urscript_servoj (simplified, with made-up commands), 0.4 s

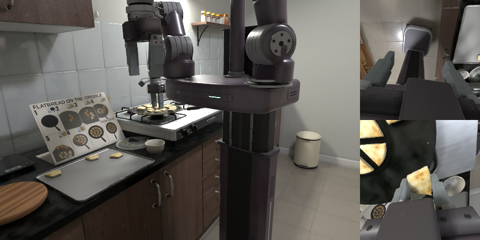R joints 112 29 37 91 -1 27 64, -78 -522 193, 2 7 -100, -9 99 6, 42. L joints -32 5 15 105 0 55 32, 349 5 425, 0 0 -100, 0 -100 0, 94. Torso joints 878. Base. Camera 709 532 464, -64 -72 -26, -74 67 -4
right: servoj([1.9585, 0.5070, 0.6499, 1.5851, -0.0208, 0.4650, 1.1147])
right: rq_move(142)
left: servoj([-0.5591, 0.0919, 0.2547, 1.8407, 0.0017, 0.9553, 0.5580])
left: rq_move(0)
set_torso([0.878])
set_base([0.000, 0.000, 0.0000])

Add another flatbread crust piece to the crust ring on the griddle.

right: servoj([2.0625, 0.6795, 0.5369, 1.3726, -0.0816, 0.6739, 1.2613])
right: rq_move(151)
left: servoj([-0.5584, 0.0915, 0.2549, 1.8412, 0.0007, 0.9547, 0.5579])
